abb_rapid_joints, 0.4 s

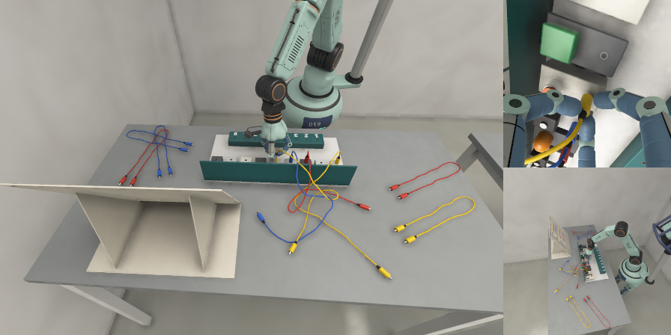R joints 41 22 112 27 37 140, 365 -277 64, 17 7 -98, -91 38 -13, 14, tips 0 -15 131, 15 9 142, -11 6 132. Torso joints 255. Base. Camera 968 -420 688, -67 6 -74, 11 99 -2
MoveAbsJ [41.1,22.3,112.5,26.7,36.5,140.4], vmax, fine, tool0;
g_MoveTo 14.0;
Set_thumb [0.0,-15.1,131.0];
Set_index [14.6,8.5,141.8];
Set_middle [-11.3,6.3,132.2];
Set_torso [255.0];
Set_base [0.0,0.0,0.0];

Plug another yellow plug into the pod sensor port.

MoveAbsJ [39.9,21.9,110.9,22.0,38.6,145.9], vmax, fine, tool0;
g_MoveTo 22.9;
Set_thumb [0.0,-20.3,131.4];
Set_index [19.6,11.6,140.8];
Set_middle [-15.9,9.0,132.5];
